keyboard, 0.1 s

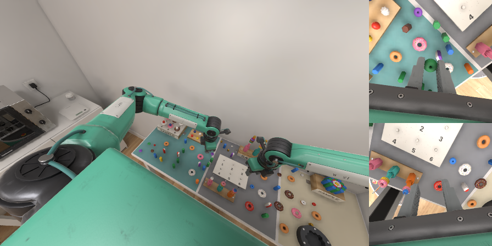R 319 587 211, 0 100 1, 99 0 11, 37. L 128 632 361, 1 100 1, 5 1 -100, 21. Base. Camera 790, 0 75 67, 100 0 0

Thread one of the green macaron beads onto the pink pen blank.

R> d23 f3 w5 q1 L> d4 r9 s21 x8
